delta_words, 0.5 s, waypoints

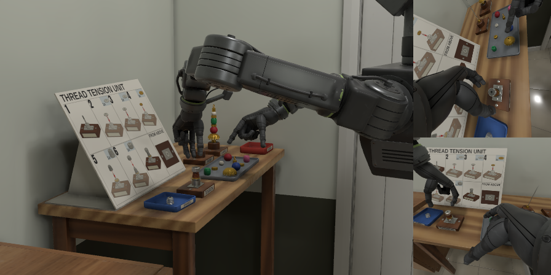R 105 299 1573, -32 78 -54, -86 0 51, 61, tips 13 -11 103, 13 89 104, 5 37 63, -9 33 56, -18 33 50. L -30 304 1469, 10 96 -25, 38 -27 -89, 51, tips 13 -7 105, 20 -68 106, 6 -71 105, -8 -34 55, -18 -33 50. Base. Camera 409, 0 18 98, 100 0 0

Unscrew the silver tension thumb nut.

R right 0 tipaway 0 close 1t500500500i501500500m500499500r500500500l500500500 L right 2 down 26 away 5 tipaway 1 cw 66 tipright 1 close 23t500487500i500510500m500512500r500500500l501500501 B500500500
